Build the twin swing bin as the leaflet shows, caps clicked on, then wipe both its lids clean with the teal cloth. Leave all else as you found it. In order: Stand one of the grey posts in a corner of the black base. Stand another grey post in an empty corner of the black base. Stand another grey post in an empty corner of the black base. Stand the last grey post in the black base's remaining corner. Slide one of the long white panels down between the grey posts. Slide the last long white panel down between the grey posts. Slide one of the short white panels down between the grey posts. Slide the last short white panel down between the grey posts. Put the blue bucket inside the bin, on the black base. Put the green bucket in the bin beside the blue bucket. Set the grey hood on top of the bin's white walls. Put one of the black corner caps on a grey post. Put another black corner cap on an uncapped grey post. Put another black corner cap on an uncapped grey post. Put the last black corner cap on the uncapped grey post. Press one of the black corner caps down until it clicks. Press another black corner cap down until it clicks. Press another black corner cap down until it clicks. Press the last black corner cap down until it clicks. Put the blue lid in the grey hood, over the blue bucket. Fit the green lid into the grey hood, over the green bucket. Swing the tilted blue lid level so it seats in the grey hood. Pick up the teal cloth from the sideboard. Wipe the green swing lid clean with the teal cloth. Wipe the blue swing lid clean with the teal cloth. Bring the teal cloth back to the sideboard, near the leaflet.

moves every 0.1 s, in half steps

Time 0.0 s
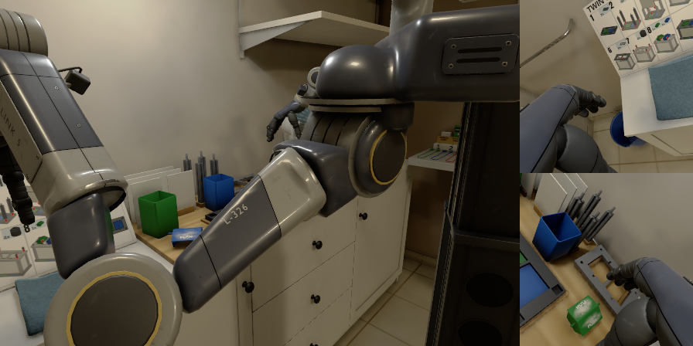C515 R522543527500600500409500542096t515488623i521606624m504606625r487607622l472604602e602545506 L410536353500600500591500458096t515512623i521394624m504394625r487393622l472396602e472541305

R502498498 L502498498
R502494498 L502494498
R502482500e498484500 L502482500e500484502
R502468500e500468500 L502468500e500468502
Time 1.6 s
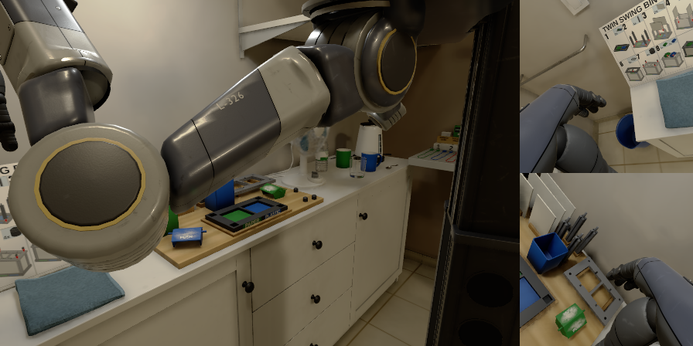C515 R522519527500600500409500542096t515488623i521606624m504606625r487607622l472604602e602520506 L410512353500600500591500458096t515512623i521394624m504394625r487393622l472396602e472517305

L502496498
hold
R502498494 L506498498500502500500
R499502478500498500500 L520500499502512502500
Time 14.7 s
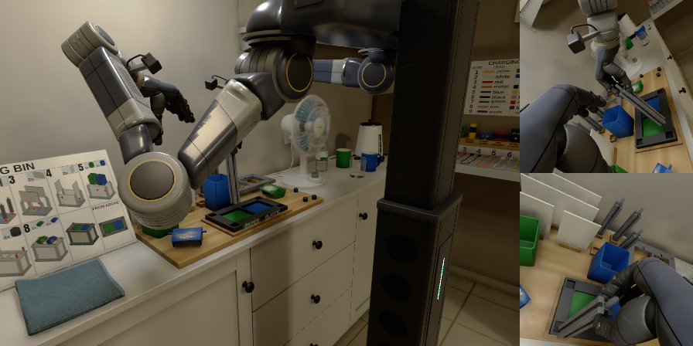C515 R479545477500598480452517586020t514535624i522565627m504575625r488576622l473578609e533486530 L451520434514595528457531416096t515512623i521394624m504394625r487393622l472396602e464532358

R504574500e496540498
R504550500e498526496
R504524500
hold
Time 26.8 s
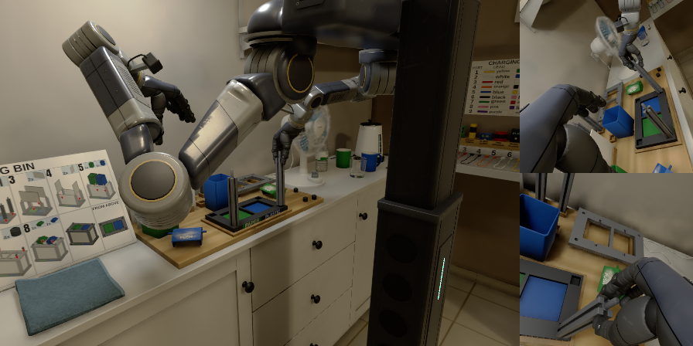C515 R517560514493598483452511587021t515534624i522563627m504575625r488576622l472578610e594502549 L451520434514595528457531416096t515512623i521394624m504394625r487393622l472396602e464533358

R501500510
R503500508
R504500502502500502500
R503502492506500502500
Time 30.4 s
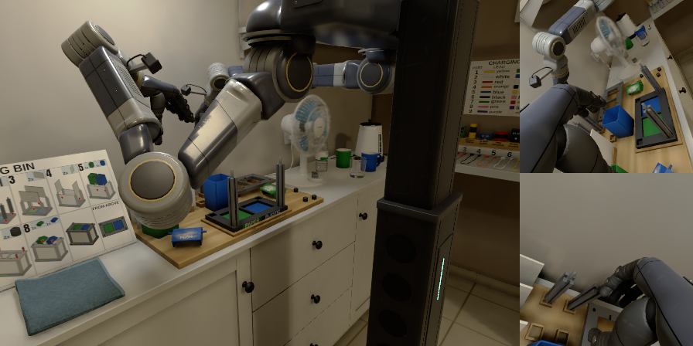C515 R447541533499600500447500585041t514519624i521575625m504575625r488576621l473578609e540490536 L451520434514595528457531416096t515512623i521394624m504394625r487393622l472396602e464532358

R412506536502498500500e436506444
R426522531e440518442
R444538526502498500500e448522445
R471546516
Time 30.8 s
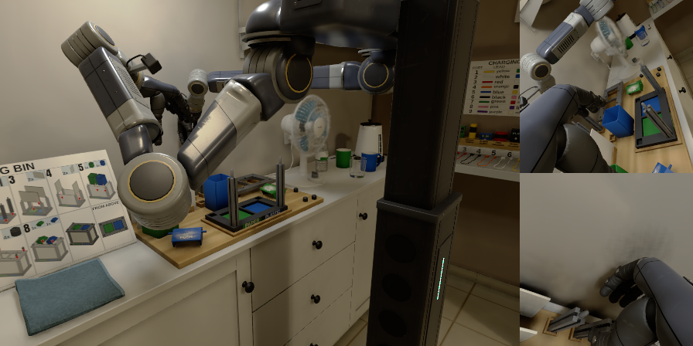C515 R432547538500600499445501584041t514519624i521576625m504575625r488576621l473578609e527493523 L451520434514595528457531416096t515512623i521394624m504394625r487393622l472396602e464533358

R494542506
R506526502
hold
hold
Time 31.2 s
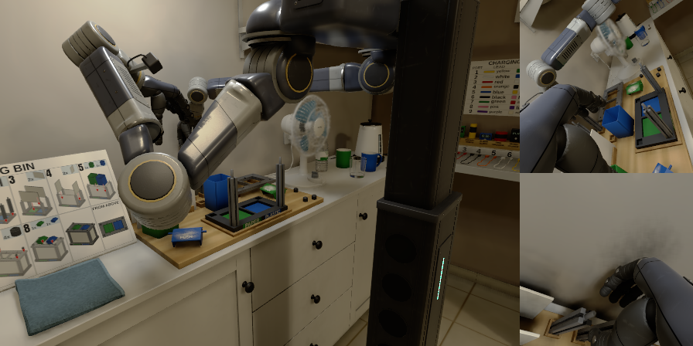C515 R431552539500600500445500584041t514519624i521575625m504575625r488576621l473578609e526496522 L451520434514595528456531416096t515512623i521394624m504394625r487393622l472396602e464533358

hold
R502514500
R502530502
R504544502
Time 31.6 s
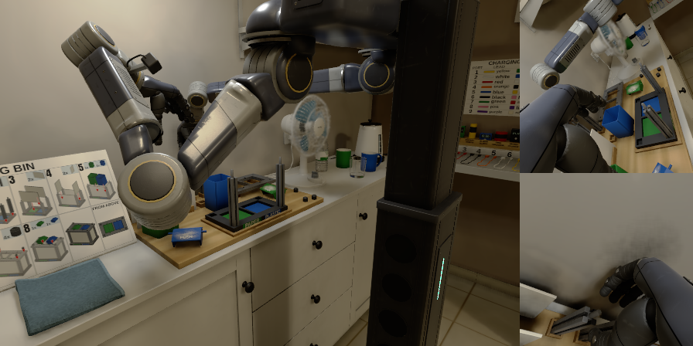C515 R431555539500600500445500584041t514519624i521575625m504575625r488576621l473578609e526497521 L451520434514595528457531416096t515512623i521394624m504394625r487393622l472396602e464533358

R506548500
R506542500
R504530500
R504516500
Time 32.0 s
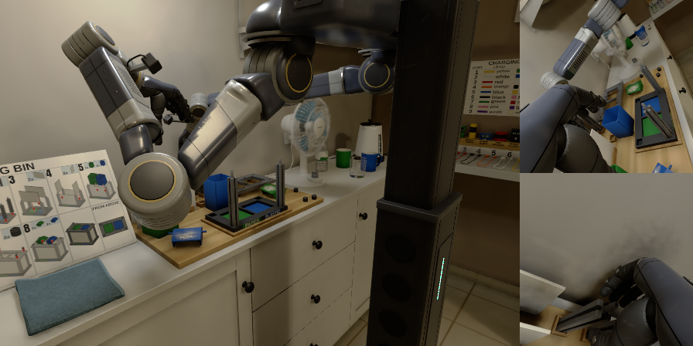C515 R432565539500600500445500584041t514519624i521575625m504575625r488576621l473578609e525502520 L451520434514595528457531416096t515512623i521394624m504394625r487393622l472396602e464533358

hold
hold
Rt502507500i500493500
Rt502514500i501492501
Ri501492501
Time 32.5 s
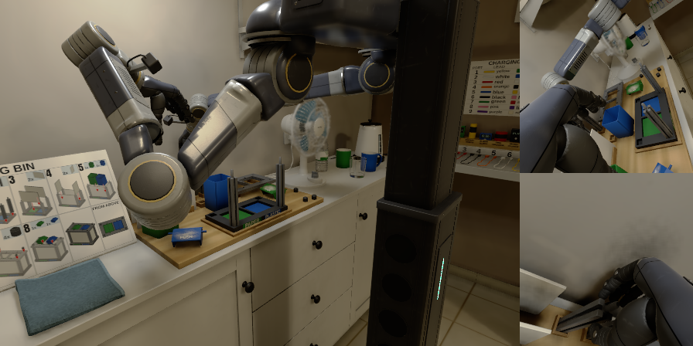C515 R431565539500600500445500584030t516527624i522569626m504575625r488576621l473578609e525503520 L451520434514595528457531416096t515512623i521394624m504394625r487393622l472396602e464533358

Rt501508500i500492500
Ri499489499
Ri499489498
Rt500503500i499489498
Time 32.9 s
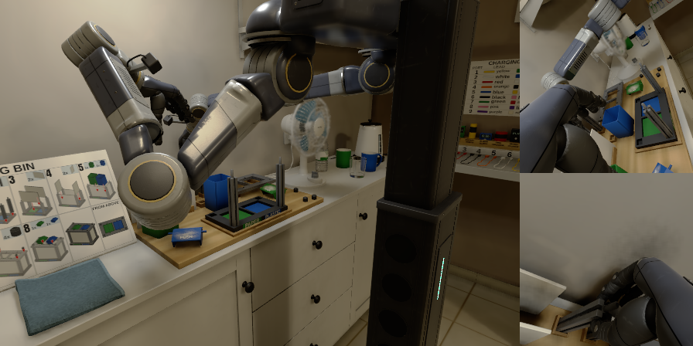C515 R431565539500600500445500584024t516530625i522562626m504575625r488576621l473578609e525503520 L451520434514595528457531416096t515512623i521394624m504394625r487393622l472396602e464533358

Rt500506499i499488497
Rt500510498i499487497
Rt501515496i499487496
Rt502517495
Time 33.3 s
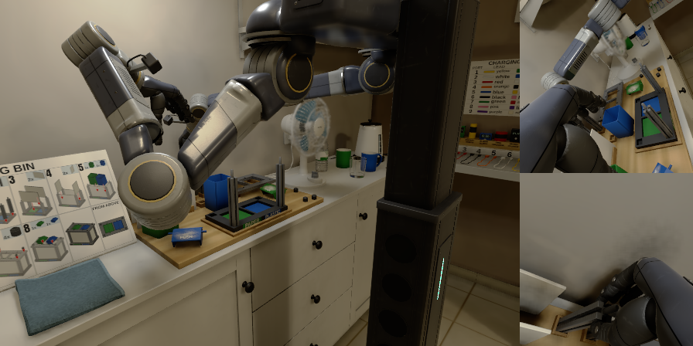C515 R431565539500600500445500584024t515528625i522559626m504575625r488576621l473578609e525503520 L451520434514595528457531416096t515512623i521394624m504394625r487393622l472396602e464533358

Rt502518495
R504496500
R504480500
R504458500
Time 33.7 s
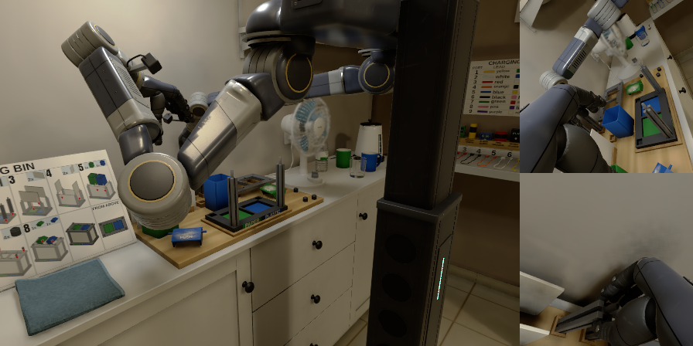C515 R431562539500600501445499584022t514530625i522560627m504575625r488576621l473578609e526502521 L451520434514595528457531416096t515512623i521394624m504394625r487393622l472396602e464533358

R508434493498500500500e505464510
R513420485496500500500e505454514
R521410477496502500500
R524406470494502498500
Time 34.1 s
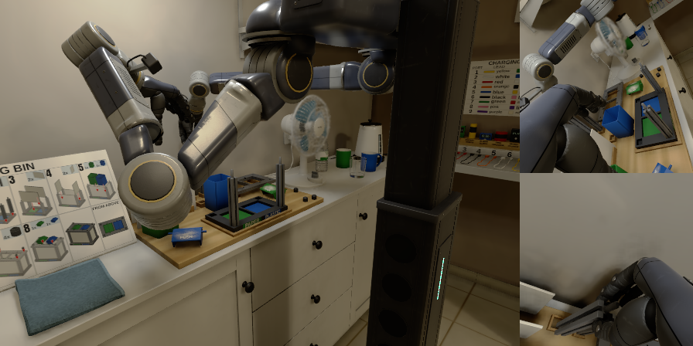C515 R434545535499600498446501584022t514531625i522561627m504575625r488576621l473578609e528493524 L451520434514595528457531416096t515512623i521394624m504394625r487393622l472396602e464533358

R526404466494502498500
R526404466494502498500
R528406464494502500500e504450502
R529412458492502501500e508452501
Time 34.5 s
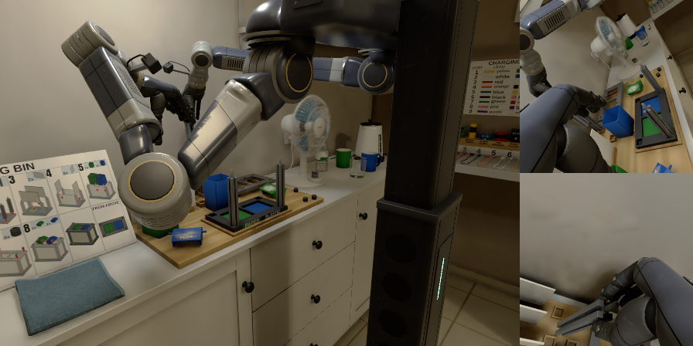C515 R439524527499600494448505585022t514531625i522561627m504575625r488576621l473578609e530483526 L451520434514595528457531416096t515512623i521394624m504394625r487393622l472396602e464533358

R540434443492502499500e510466503
R550462431494504498500e512480507
R551500426494504498500e513500511
R550536431492502499500e507518512
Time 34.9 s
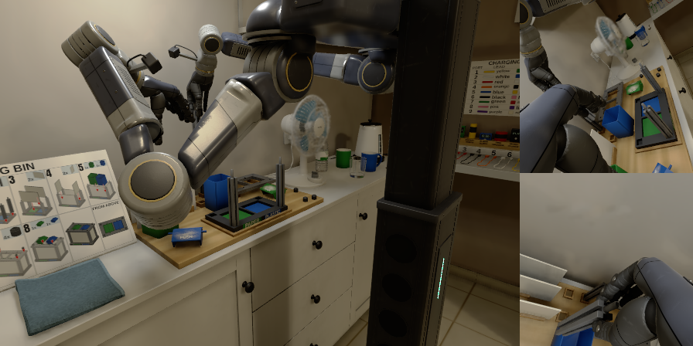C515 R448518514500599490449509586022t514531625i522561627m504575625r488576621l473578609e533478528 L451520434514595528457531416096t515512623i521394624m504394625r487393622l472396602e464532358

R540568443492502499500e507538514
R529586460494502498500e503544510
R524594466494502498500
R524594468494504500500
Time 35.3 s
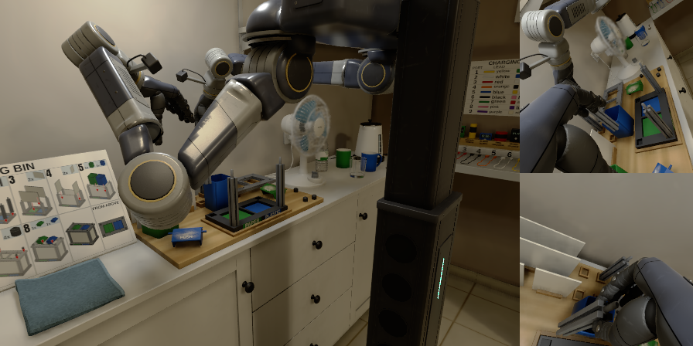C515 R455538503500599484451514586022t513531625i522561627m504575625r488576621l473578609e534487531 L451520434514595528457531416096t515512623i521394624m504394625r487393622l472396602e464533358

R524592468494502500500
R524586470494502500500e504548502
R521566477494502500500e502530500
R513544485
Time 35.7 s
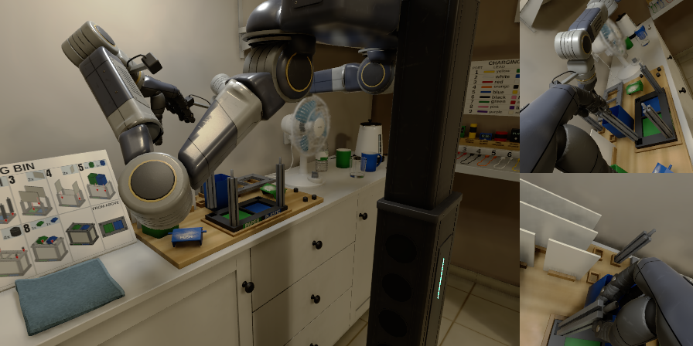C515 R459555497500598480453517586022t513531625i522561627m504575625r488576621l473578609e535497531 L451520434514595528457531416096t515512623i521394624m504394625r487393622l472396602e464533358

R507522491
hold
hold
R504498502
